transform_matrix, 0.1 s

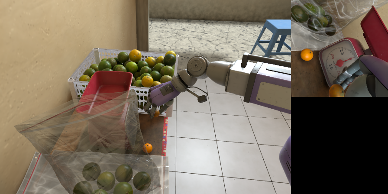R 272 587 88, 20 25 -95, -53 84 11, 26, tips 15 25 122, 24 65 123, 6 67 123, -8 30 72, -18 31 64. Camera -317 555 627, 78 9 -62, 12 -99 0
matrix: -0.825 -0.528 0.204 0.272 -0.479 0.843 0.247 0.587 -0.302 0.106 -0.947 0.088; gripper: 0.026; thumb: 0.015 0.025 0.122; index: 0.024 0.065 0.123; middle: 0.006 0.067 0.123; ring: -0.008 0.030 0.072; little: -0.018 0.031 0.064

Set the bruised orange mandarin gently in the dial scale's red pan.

matrix: -0.778 -0.605 0.168 0.266 -0.552 0.787 0.276 0.593 -0.299 0.122 -0.946 0.153; gripper: 0.011; thumb: 0.016 0.033 0.120; index: 0.023 0.061 0.122; middle: 0.006 0.064 0.122; ring: -0.008 0.029 0.070; little: -0.017 0.031 0.063
